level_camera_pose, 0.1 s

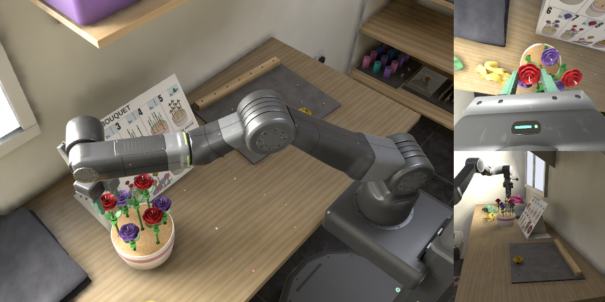R -292 910 629, 0 100 0, 44 0 90, 47. Base. Camera 1988, 0 76 65, 100 0 0
R427728407500600500544500590047 B500500500

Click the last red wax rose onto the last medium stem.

R427730407500600500544500590041
